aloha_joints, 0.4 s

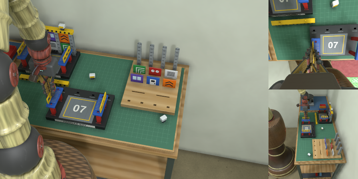R joints -14 7 39 110 5 22 12, 461 115 124, 0 4 -100, -4 -100 -4, 2. Torso joints 289. Base. Camera -283 -338 1094, 64 10 -76, 16 -99 1
[-0.247, 0.120, 0.676, 1.926, 0.082, 0.391, 0.213, 0.02, 0.289, 0.000, 0.000, 0.000]

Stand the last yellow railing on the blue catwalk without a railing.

[-0.248, 0.121, 0.675, 1.925, 0.080, 0.394, 0.216, 0.13, 0.289, 0.000, 0.000, 0.000]
